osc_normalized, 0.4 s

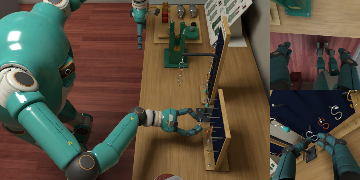R 664 -176 98, 96 7 -26, -12 -75 -65, 13, tips 0 -16 145, 12 15 147, -12 13 147. L 434 200 229, 0 0 -100, 0 -100 0, 126, tips 0 75 145, 12 -74 147, -12 -74 147. Base. Camera 514 -759 940, -9 66 -74, 100 7 -6

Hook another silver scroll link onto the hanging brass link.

[-0.166, 0.053, 0.049, -0.015, -0.002, 0.268, 0.83, 0.000, 0.000, 0.000, 0.000, 0.000, 0.000, 0.000, 0.000, 0.000, 0.000, 0.000, 0.000, 0.000, 0.000, 0.000, -1.00, 0.000, 0.000, 0.000, 0.000, 0.000, 0.000, 0.000, 0.000, 0.000, 0.000, 0.000, 0.000]
